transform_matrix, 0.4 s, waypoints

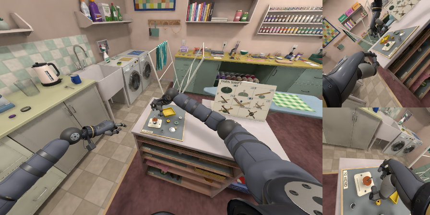R 665 -151 118, -4 11 -99, 93 36 0, 32, tips 16 15 108, 15 79 109, 6 44 74, -10 40 66, -22 39 59. L 585 114 99, 20 -29 -94, -54 77 -35, 0, tips 33 -78 95, 29 -109 121, 6 -40 64, -9 -37 59, -22 -37 54. Base. Head -17 40. Camera 132 -24 629, 73 -23 -64, -29 -96 0
right matrix: -0.358 0.933 -0.045 0.665 0.926 0.361 0.112 -0.151 0.121 -0.001 -0.993 0.118; gripper: 0.032; thumb: 0.016 0.015 0.108; index: 0.015 0.079 0.109; middle: 0.006 0.044 0.074; ring: -0.010 0.040 0.066; little: -0.022 0.039 0.059
left matrix: -0.818 -0.541 0.197 0.585 -0.576 0.766 -0.288 0.114 0.005 -0.349 -0.937 0.099; gripper: 0.000; thumb: 0.033 -0.078 0.095; index: 0.029 -0.109 0.121; middle: 0.006 -0.040 0.064; ring: -0.009 -0.037 0.059; little: -0.022 -0.037 0.054
base: 0.000 0.000 0.000
head: -0.298 0.698

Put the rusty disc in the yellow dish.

right matrix: -0.379 0.924 -0.046 0.666 0.917 0.382 0.119 -0.139 0.128 0.003 -0.992 0.113; thumb: 0.015 0.014 0.109; ring: -0.010 0.040 0.065
left matrix: -0.818 -0.541 0.197 0.585 -0.575 0.766 -0.288 0.113 0.005 -0.349 -0.937 0.099; thumb: 0.033 -0.079 0.095; index: 0.029 -0.110 0.122; little: -0.022 -0.038 0.054
head: -0.296 0.698
